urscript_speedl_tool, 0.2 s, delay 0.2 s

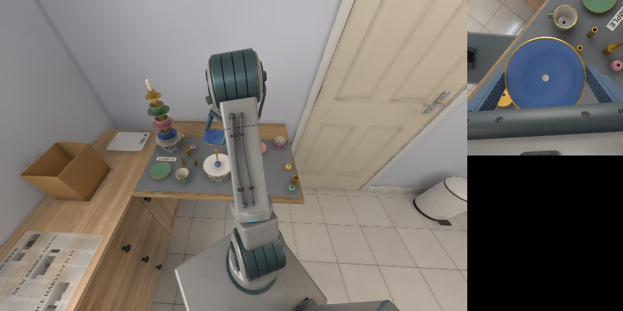R -82 489 567, -38 87 -32, -65 -1 76, 107. Base. Head -31 48. Camera 1553, 0 74 67, 100 0 0

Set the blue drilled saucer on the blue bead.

speedl(in_tool([-0.038, -0.007, 0.071, 0.04, -0.01, 0.01]), a=5)
rq_move(34)
set_base([0.000, 0.000, 0.00])
set_head([0.00, 0.00])
